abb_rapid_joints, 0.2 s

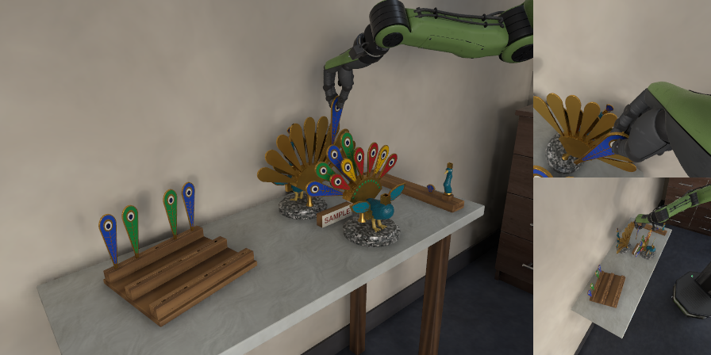R joints 4 47 102 -87 63, 460 -526 1110, 0 -24 -97, 49 -85 22, 0, tips 15 40 124, 24 54 126, 6 54 126, -10 37 60. Torso joints 927. Base. Camera 715 425 1317, -8 -93 -37, -99 11 -6
MoveAbsJ [3.8,46.7,101.6,-87.0,63.1], vmax, fine, tool0;
g_MoveTo 0.0;
Set_thumb [14.8,39.7,124.5];
Set_index [24.2,54.3,125.6];
Set_middle [6.1,54.1,125.6];
Set_ring [-10.0,37.2,60.1];
Set_torso [927.0];
Set_base [0.0,0.0,0.0];

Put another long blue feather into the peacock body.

MoveAbsJ [4.3,46.3,101.2,-87.0,62.5], vmax, fine, tool0;
Set_thumb [16.6,51.3,120.7];
Set_index [23.2,49.9,124.4];
Set_middle [5.5,49.0,123.5];
Set_ring [-10.0,37.1,60.2];
Set_base [-30.3,0.2,-0.8];
